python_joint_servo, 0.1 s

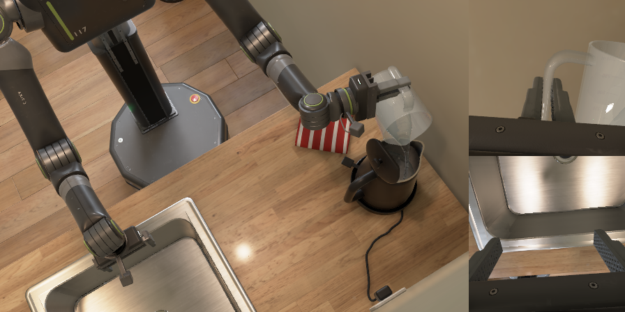R joints 48 11 68 13 -115 8, 641 -234 189, 0 0 -100, 0 -100 0, 110. L joints 44 18 70 113 82 -9, 679 501 387, 24 97 0, 25 -6 -97, 9. Torso joints 918. Camera 1033 -22 1508, -34 10 -94, 50 86 -9
right.servo_j([0.835, 0.194, 1.193, 0.233, -2.004, 0.142])
right.gripper.move(0.110)
left.servo_j([0.771, 0.321, 1.230, 1.965, 1.428, -0.157])
left.gripper.move(0.009)
torso.move(0.918)

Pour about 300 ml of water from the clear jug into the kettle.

right.servo_j([0.834, 0.194, 1.194, 0.234, -2.004, 0.143])
left.servo_j([0.778, 0.320, 1.219, 1.959, 1.424, -0.164])
left.gripper.move(0.000)
